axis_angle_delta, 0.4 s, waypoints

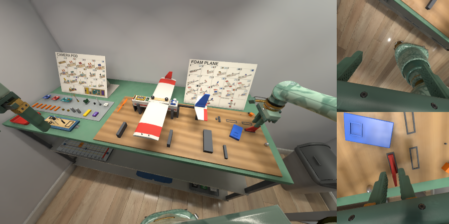R 457 -532 84, 0 0 -100, 94 -33 0, 21. L 365 341 330, 0 0 -100, 0 -100 0, 110. Base. Head -8 46. Camera 150 -11 563, 69 -10 -72, -14 -99 0

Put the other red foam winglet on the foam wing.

right position: 0.0 0.0 -5.6; rotation: -0.71 -0.69 0.12 0.1
left position: 0.0 0.0 0.0
